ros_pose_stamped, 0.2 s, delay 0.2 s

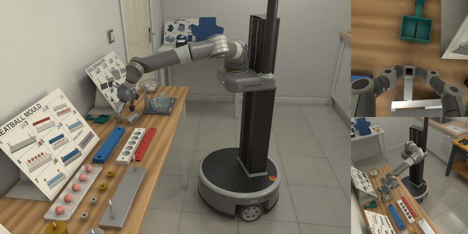R 780 239 917, 42 -15 -89, -33 -94 0, 21, tips 0 -24 176, 30 125 157, 0 21 178, -30 125 157. Base. Camera 661 1611 1556, -12 -89 -45, -99 15 -5
pose: {position: {x: 0.7802, y: 0.2389, z: 0.9170}, orientation: {x: 0.959, y: -0.161, z: 0.228, w: 0.040}}
gripper: {position: 0.0213}
thumb: {thumb_x: 0.0000, thumb_y: -0.0240, thumb_z: 0.1759}
index: {index_x: 0.0303, index_y: 0.1249, index_z: 0.1567}
middle: {middle_x: 0.0000, middle_y: 0.0205, middle_z: 0.1782}
ring: {ring_x: -0.0303, ring_y: 0.1250, ring_z: 0.1565}
base: {forward: 0.0000, left: 0.0000, turn_left: 0.000}

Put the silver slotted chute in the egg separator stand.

pose: {position: {x: 0.7809, y: 0.2390, z: 0.9113}, orientation: {x: 0.959, y: -0.162, z: 0.229, w: 0.039}}
gripper: {position: 0.0018}
thumb: {thumb_x: 0.0000, thumb_y: -0.0022, thumb_z: 0.1665}
index: {index_x: 0.0303, index_y: 0.1168, index_z: 0.1638}
middle: {middle_x: 0.0000, middle_y: -0.0126, middle_z: 0.1616}
ring: {ring_x: -0.0303, ring_y: 0.1166, ring_z: 0.1638}
